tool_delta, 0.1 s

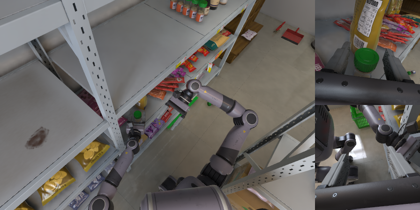R 83 748 382, -56 54 -62, -74 0 67, 75. L -65 906 510, 4 14 99, 100 -1 -4, 66. Camera 1023, 5 84 54, 100 -6 0

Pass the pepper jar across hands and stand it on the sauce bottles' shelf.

L490499502499501500500
